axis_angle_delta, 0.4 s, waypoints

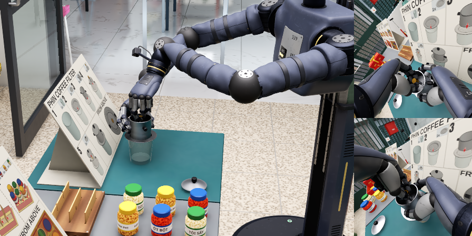R 641 34 118, -10 87 -48, 99 11 0, 60, tips 14 9 124, 23 84 125, 6 83 125, -10 43 56, -22 42 51. L 639 38 154, 0 3 -100, -82 -57 -2, 8, tips 16 -34 124, 24 -57 125, 6 -57 125, -10 -40 64, -21 -39 58. Base. Camera 1066 1636 929, -29 -86 -43, -95 31 2

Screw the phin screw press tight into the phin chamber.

right position: 0.0 0.0 0.0; rotation: -0.99 0.13 0.10 0.1; gripper: 4.5; thumb: 0.3 3.8 -0.8; index: -0.1 -1.7 -0.2; middle: 0.0 -1.8 -0.4; ring: 0.0 0.0 0.0; little: 0.1 -0.1 0.1
left position: 0.0 0.0 0.0; rotation: -0.01 0.04 -1.00 52.9; gripper: 0.0; thumb: 0.0 -1.7 -0.6; index: -0.2 0.9 -0.3; middle: 0.0 0.7 -0.3; ring: 0.0 0.0 -0.4; little: 0.1 -0.1 -0.4
base: -0.1 0.0 0.0
